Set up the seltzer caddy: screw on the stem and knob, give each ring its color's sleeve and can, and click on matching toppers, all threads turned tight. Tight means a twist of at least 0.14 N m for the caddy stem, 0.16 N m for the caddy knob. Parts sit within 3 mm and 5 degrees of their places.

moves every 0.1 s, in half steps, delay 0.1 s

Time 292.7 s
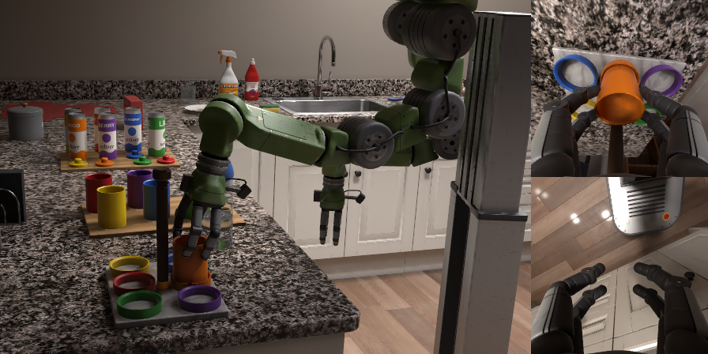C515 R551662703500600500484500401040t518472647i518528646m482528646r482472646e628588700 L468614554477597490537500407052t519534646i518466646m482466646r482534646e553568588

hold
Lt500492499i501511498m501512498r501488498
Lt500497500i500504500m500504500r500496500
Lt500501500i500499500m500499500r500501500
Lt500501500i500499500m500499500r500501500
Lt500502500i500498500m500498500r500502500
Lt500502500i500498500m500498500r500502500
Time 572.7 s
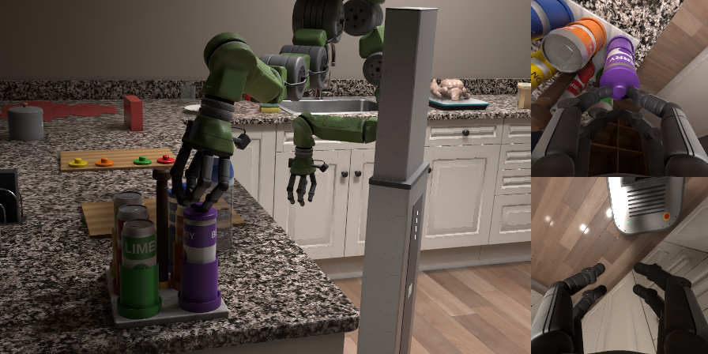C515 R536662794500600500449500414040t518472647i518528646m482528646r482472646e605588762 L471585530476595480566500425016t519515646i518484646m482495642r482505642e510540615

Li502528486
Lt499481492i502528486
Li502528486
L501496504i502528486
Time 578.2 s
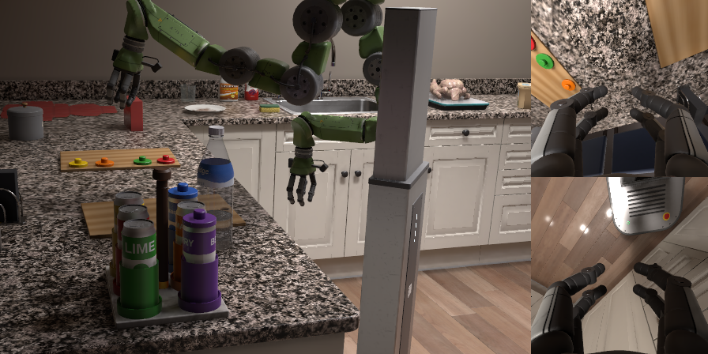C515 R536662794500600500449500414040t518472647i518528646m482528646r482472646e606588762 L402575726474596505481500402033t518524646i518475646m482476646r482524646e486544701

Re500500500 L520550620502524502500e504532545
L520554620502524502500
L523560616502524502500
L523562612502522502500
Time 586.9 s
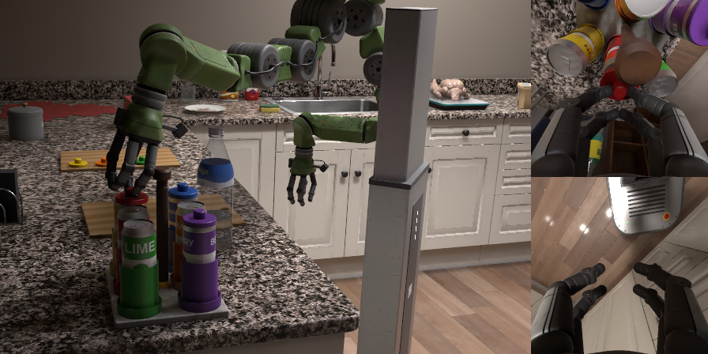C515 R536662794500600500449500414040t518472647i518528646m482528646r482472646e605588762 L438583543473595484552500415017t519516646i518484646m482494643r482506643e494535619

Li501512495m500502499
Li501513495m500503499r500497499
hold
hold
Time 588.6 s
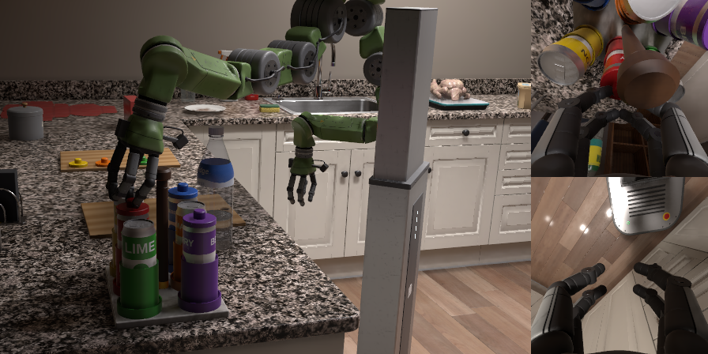C515 R536662794500600500449500414040t518472647i518528646m482528646r482472646e605588762 L438587544473595483552499415017t519516647i518484646m482493643r482507643e495537620

L502536502t500486494i502519492m500509496r500491496
L500536502t500484493i500523490m500512494r500488494
L500534502t500482492i500526489m500515492r500485492
Lt500480491i500528487m500517490r500483490
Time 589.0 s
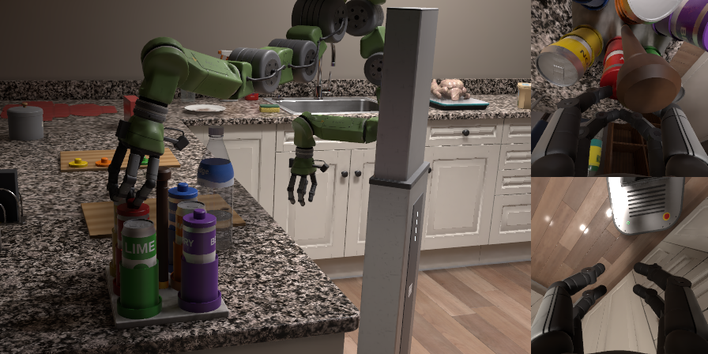C515 R536663794500600500449500414040t518472647i518528646m482528646r482472646e605588762 L439588543473595482552499415016t518516646i518484645m482494643r482506643e494537620

hold
L502532502r500483491
L502518502m500517491
L500502502
L500486502
L500472502
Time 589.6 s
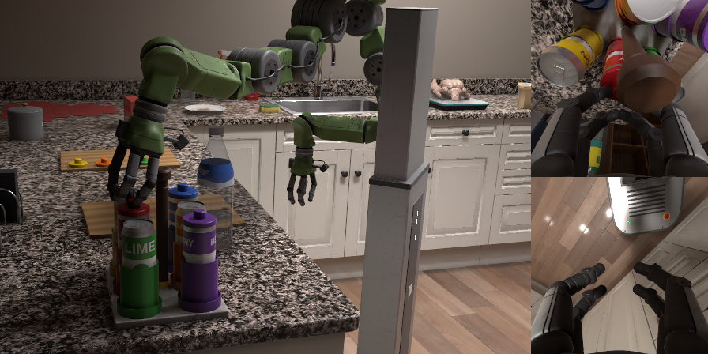C515 R536662794500600500449500414040t518472647i518528646m482528646r482472646e606589762 L439588544474595483552499415016t518516646i518484645m482495642r482505642e494537620

L502470502
hold
hold
L503492505
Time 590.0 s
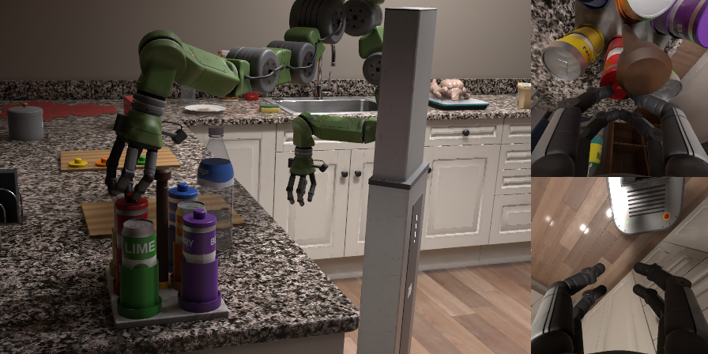C515 R536662794500600500449500414040t518472647i518528646m482528646r482472646e605589762 L438585543473595483552500415016t518516646i518484646m482495642r482505642e494536620

hold
hold
L502508500
L504518503
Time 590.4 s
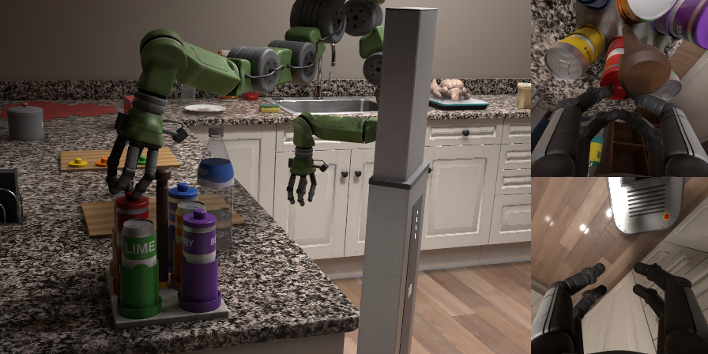C515 R536662794500600500449500414040t518472647i518528646m482528646r482472646e605588762 L438584543473595483552500415016t518516646i518484646m482495642r482505642e494536620

L504514503
L504502503
hold
hold
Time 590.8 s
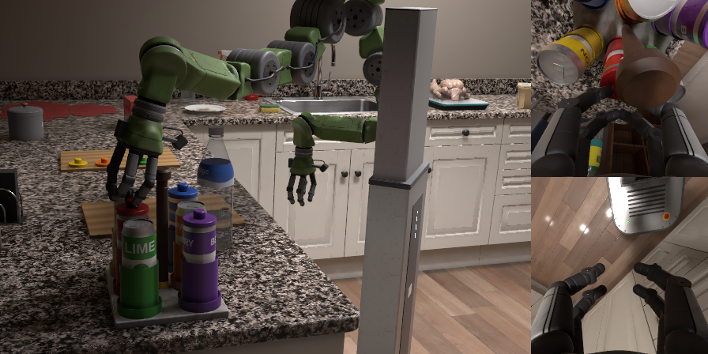C515 R536662794500600500449500414040t518472647i518528646m482528646r482472646e605588762 L438587543473595483552500415016t518516646i518484646m482495642r482505642e495537620

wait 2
L502494502t500490496i500515494m500509496r500491496
L502492502t500501500i500501500m500501500r500499500
L501490504i500499500m500499500r500501500
L503486505t500501500i500499500m500499500r500501500
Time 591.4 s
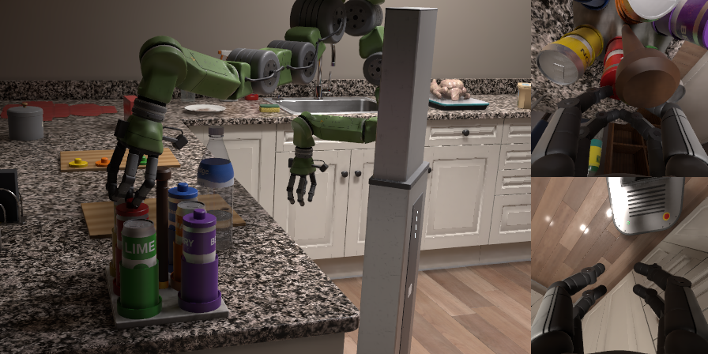C515 R536662794500600500449500414040t518472647i518528646m482528646r482472646e605589762 L438587543473595483552500415018t518517646i518484646m482494643r482506643e494537620

L501480504t500501499i500498499m500498499r500502499
L498472508t500503500i500497500m500497500r500503500
L481458525502498498500t500507500i500493500m500487502r500513502
L461448543503498494500m500486503r500514503
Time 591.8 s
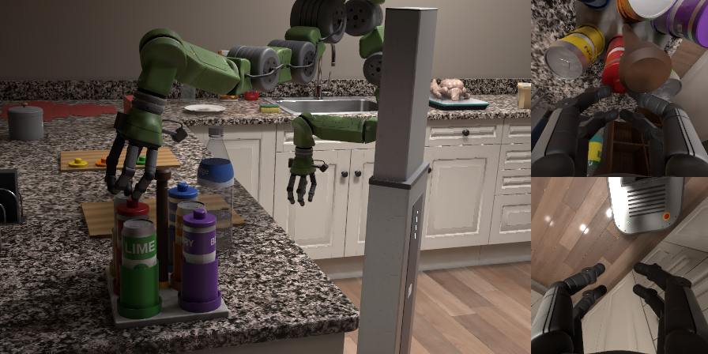C515 R536662794500600500449500414040t518472647i518528646m482528646r482472646e605588762 L437582544473595483553500415023t518520646i518480646m482491643r482509643e493535620

L441434564503498493500i500496501m500488503r500512503
L430430580506500491500m500493502r500507502
L425434592508502491500t500500501m500496501r500504501
L424442598508502489500
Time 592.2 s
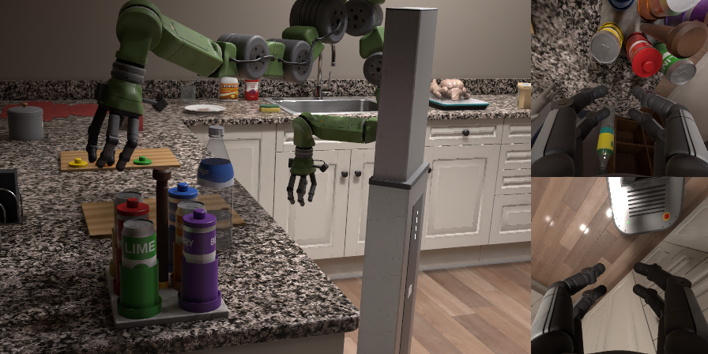C515 R536662794500600500449500414040t518472647i518528646m482528646r482472646e605588762 L425569558478597486553500415034t518525646i518475647m482477646r482523646e484525626

L429458605509502487500
L430472609509502487500r500501500
L435488614509504487500e450474548
L439500619508504489500e452496548
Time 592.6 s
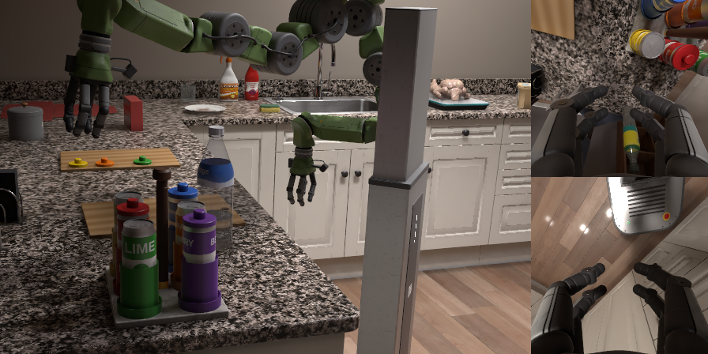C515 R536662794500600500449500414040t518472647i518528646m482528646r482472646e605589762 L409562580487599492552500415033t518525647i518475647m482476646r482525646e473516636

L446508622506504491500e461506554
L452512623506504491500e467502557
L461512627506506491500e475504558
L467512628505506495500e479516559
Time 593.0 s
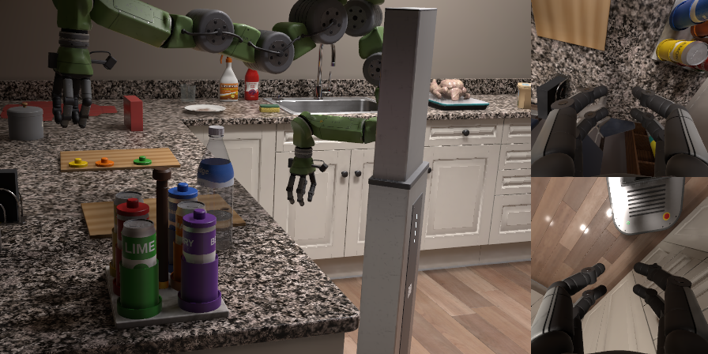C515 R536662794500600500449500414040t518472647i518528646m482528646r482472646e605589762 L398563602493600496550499413033t518525647i518475647m482475646r482525646e467517645

Re500502500 L472518627505504497500e482532562
L474524627503504496500e488532563
L476534626502504498500e492534564
L479546622500506502500
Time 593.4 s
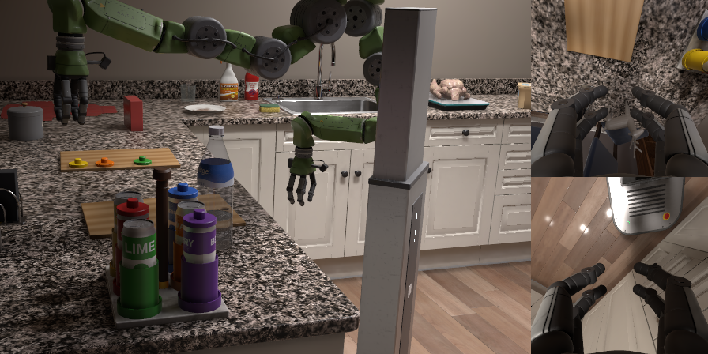C515 R536662794500600500449500414040t518472647i518528646m482528646r482472646e606589762 L391567629497600498547500412033t518525647i518475647m482475646r482525646e464523658

L480558616499512504500
L481566612499516506500
L482576606498518508500
L482584603498520510500
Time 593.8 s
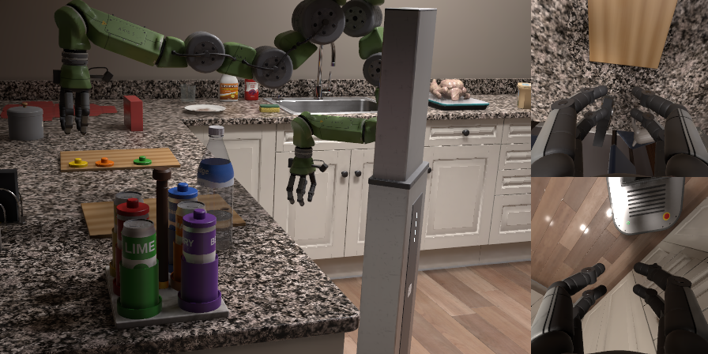C515 R536662794500600500449500414040t518472647i518528646m482528646r482472646e606589762 L386579654494600497540500408033t518525647i518475647m482475646r482525646e464534671

L486590595498520510500
L489594591498518508500
L491598582499516506500
L493596568499512506500
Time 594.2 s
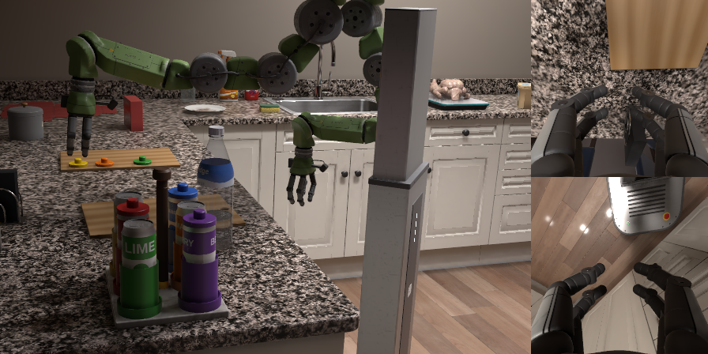C515 R536662794500600500449500414040t518472647i518528646m482528646r482472646e606589762 L382599675488599497527500404033t518525647i518475647m482475646r482525646e466547682

L496582544499508504500
L500560522
L500530508502502502500
L504510503
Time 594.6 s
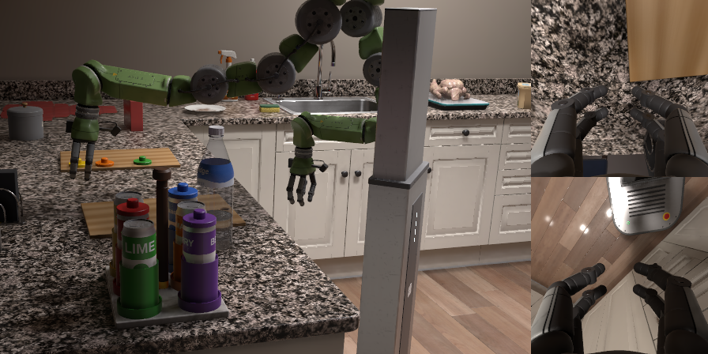C515 R536662794500600500449500414040t518472647i518528646m482528646r482472646e606589762 L381617685486599497520500402033t518525647i518475647m482475646r482525646e467555687

hold
hold
hold
hold
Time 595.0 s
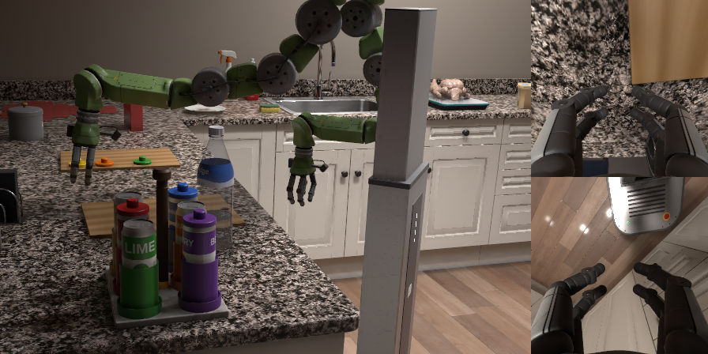C515 R536662794500600500449500414040t518472647i518528646m482528646r482472646e606589762 L381618685486599497520500402033t518525647i518475647m482475646r482525646e467555687

hold
L502498498
hold
hold
hold
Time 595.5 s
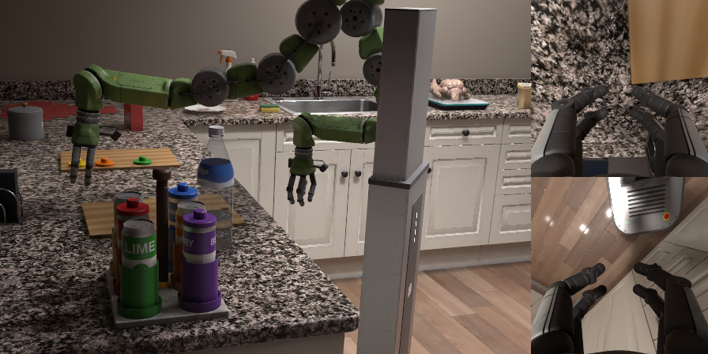C515 R536662794500600500449500414040t518472647i518528646m482528646r482472646e606589762 L381618685486599498520500402033t518525647i518475647m482475646r482525646e467555686

B502498496
B508494484
B516487466
B524480450
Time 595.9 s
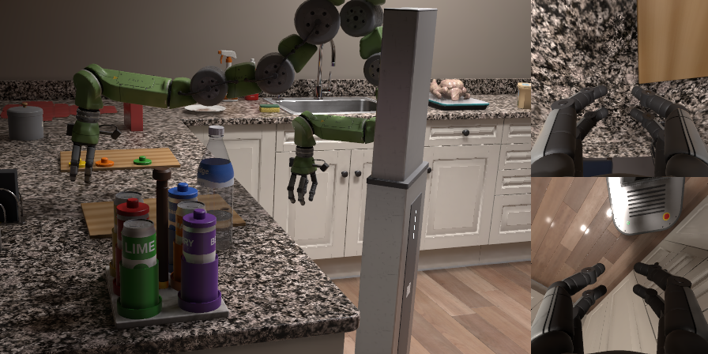C515 R537662796500600501446501416040t518472647i518528646m482528646r482472646e606589763 L379618692485599499517501401033t518525647i518475647m482475646r482525646e466555690

B529475439
B532473433
B532473433
B529475439
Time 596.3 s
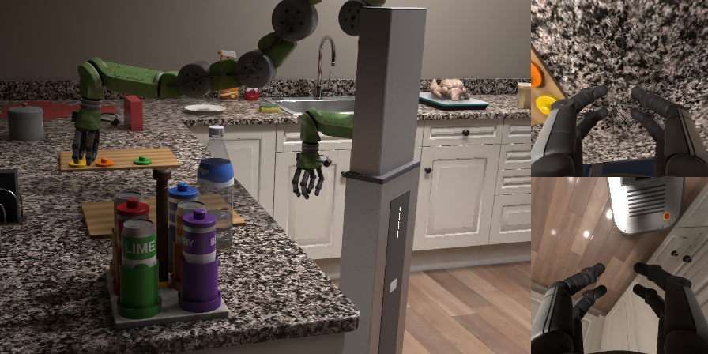C515 R544663818500600500432500427040t518472647i518528646m482528646r482472646e605589770 L369618744486599500499500400033t518525647i518475647m482475646r482525646e456555721

B524479449
B517486464
B508493481
hold
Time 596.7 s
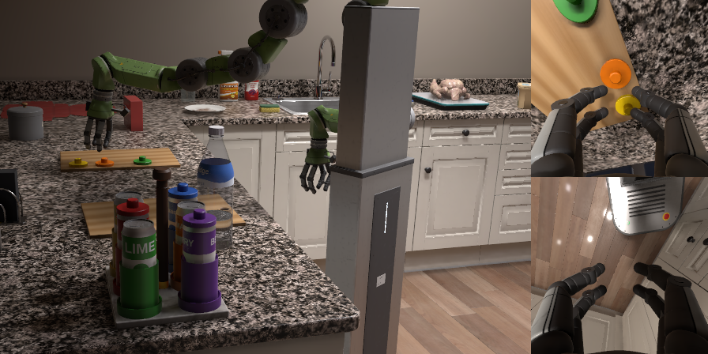C515 R552663832500600500423500436040t518472647i518528646m482528646r482472646e607589777 L369617782485599502486500401033t518525647i518475647m482475646r482525646e451555751

hold
hold
hold
hold
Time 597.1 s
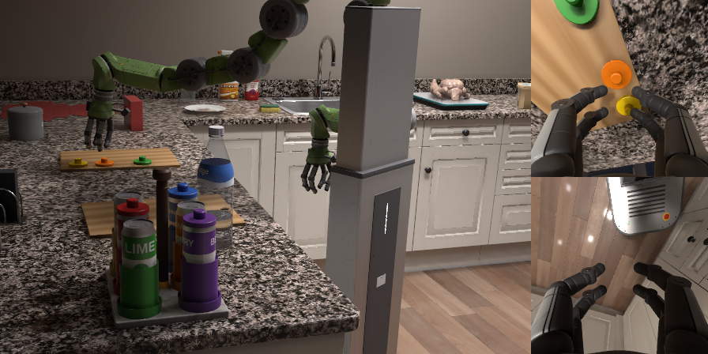C515 R552662830500600501423500436040t518472647i518528646m482528646r482472646e607589777 L369618780486599503486501401033t518525647i518475647m482475646r482525646e451555753

hold
hold
hold
hold
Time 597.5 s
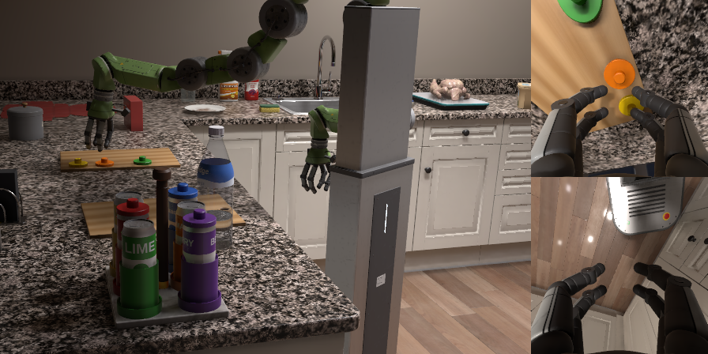C515 R552663831500600500423500436040t518472647i518528646m482528646r482472646e607589778 L369618782486599502486500401033t518525647i518475647m482475646r482525646e451555753

hold
L506514501
L509526503
L509520503
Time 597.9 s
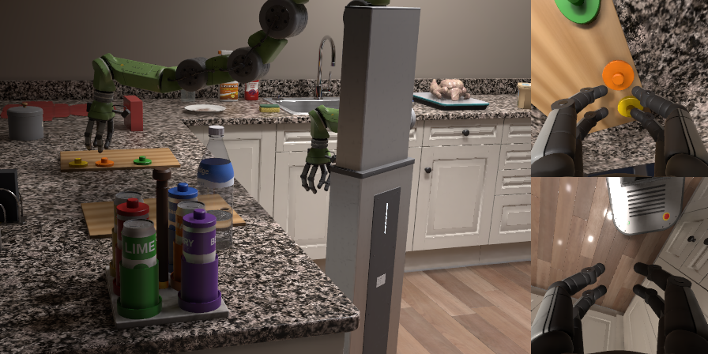C515 R552662831500600500423500436040t518472647i518528646m482528646r482472646e607589778 L370620781486599503486501401033t518525647i518475647m482475646r482525646e451555753

hold
hold
hold
hold
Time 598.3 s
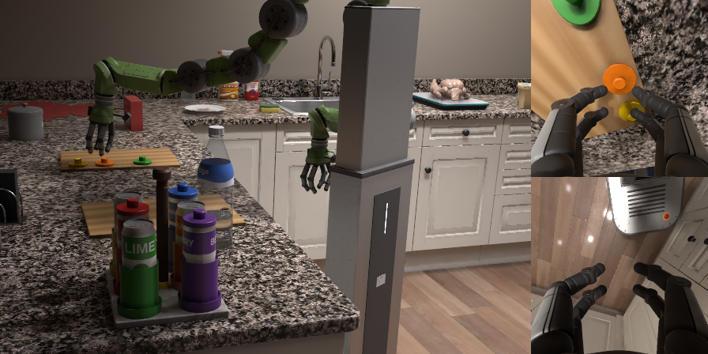C515 R552662831500600500423500436040t518472647i518528646m482528646r482472646e607589778 L370621782486599503486500401033t518525647i518475647m482475646r482525646e452557753

L500516500498500502500
L500530502
L502534502
L502524502
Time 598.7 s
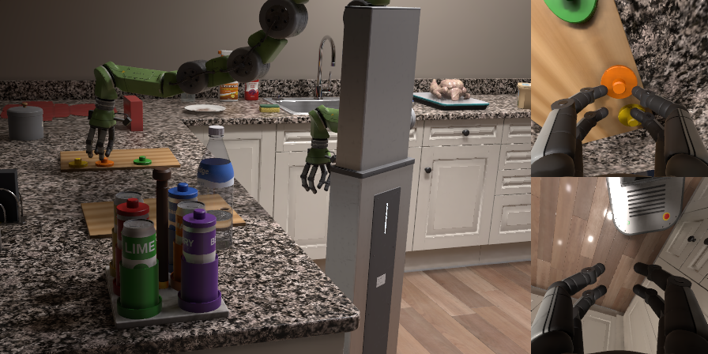C515 R552662831500600500423500436040t518472647i518528646m482528646r482472646e607589778 L370626782485599502486500401033t518525647i518475647m482475646r482525646e452557754

L502514500
hold
Li500499500
hold
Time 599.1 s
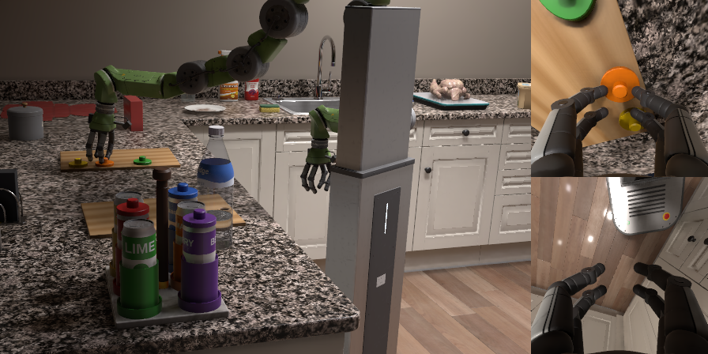C515 R552662831500600500423500436040t518472647i518528646m482528646r482472646e607589778 L370628782485599502486500401033t518524647i518476646m482475646r482525646e451558754

Lt500497499i500502500m500502500r500498500
Lt500491499i500508500m500508500r500492500
Lt500489500i500511500m500511500r500488500
Lt500498499i500504499m500505499r500496499
Lt500493496i500512495m500512494r500488494
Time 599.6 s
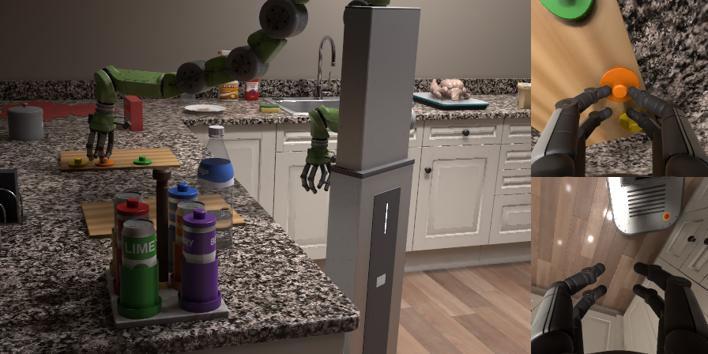C515 R552662831500600500423500436040t518472647i518528646m482528646r482472646e607589778 L370628782485599502486500401019t518517647i518482646m482484646r482516646e451558754

Lt500486493i500521490m500520490r500480490
Lt500483492i500523489m500521489r500479489
L504500499t500482493i500525489m500516493r500484493
Lt500482493
hold
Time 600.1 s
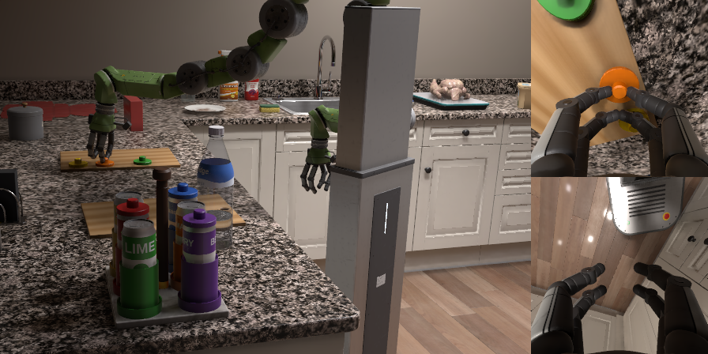C515 R552662831500600500423500436040t518472647i518528646m482528646r482472646e607589778 L370628782485599502486500401016t518515645i518484645m482495641r482506641e451558754

hold
L502484498500498500500
L503468491500496500500
L506458473500488502500t500485494i500522491m500511495r500489495
L512458449500478500500t500491497i500514495m500503499r500497499
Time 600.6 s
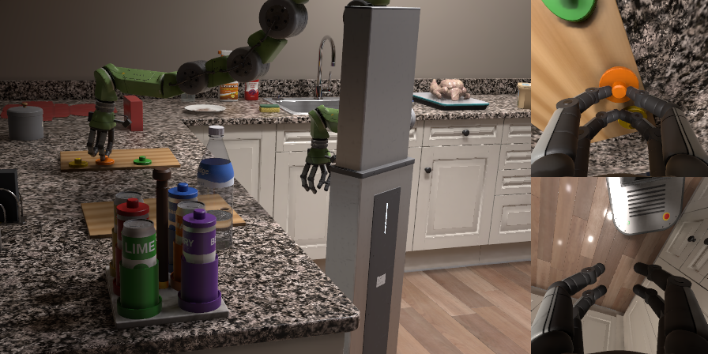C515 R552662831500600500423500436040t518472647i518528646m482528646r482472646e607589778 L370626781485599501487499401016t518515645i518483645m482495642r482506642e452558753

L519456428500468500500t500493498i500512497m500501500r500499500
L521454418500464500500t500490496i500515495m500504498r500496498
L525458415500462500500t500487495i500518493m500508496r500492496
L527458415500460498500t500485494i500521491m500511495r500489495
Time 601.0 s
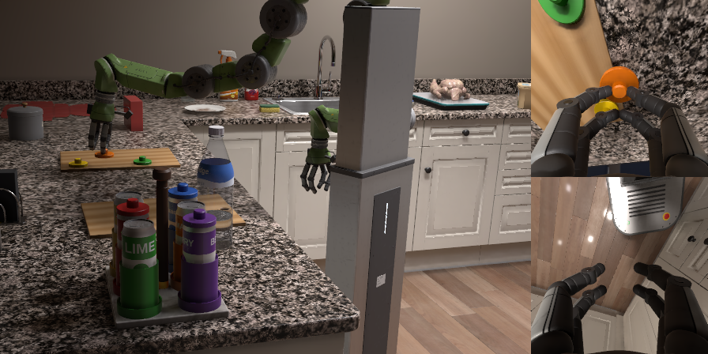C515 R552662831500600500423500436040t518472647i518528646m482528646r482472646e607589777 L373617768484599499507500400017t518516646i518483646m482494642r482507643e457560747

L529460414500460498500t500483492i500523489m500513493r500487493
L529462416500462498500t500482491i500526487m500515492r500485492
L529466416500462500500
L529470416500460500500
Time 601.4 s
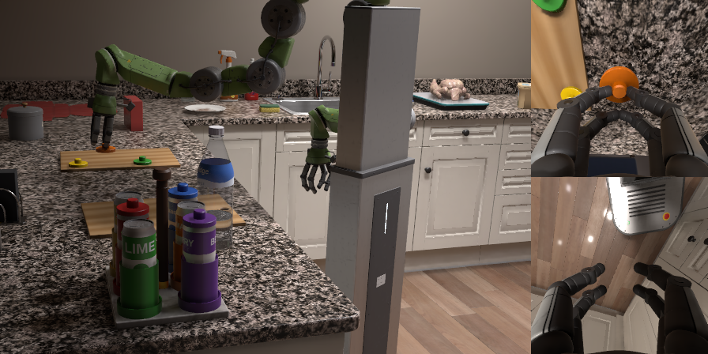C515 R552662831500600500423500436040t518472647i518528646m482528646r482472646e607589778 L378609750486599495535500406016t518515646i518483645m482495642r482506642e462561740

L529474416500460498500
L527476417498462498500
L524482419498462500500t500485493i500523490m500511494r500489494
L522484420500462500500t500487495i500520492m500508496r500492496
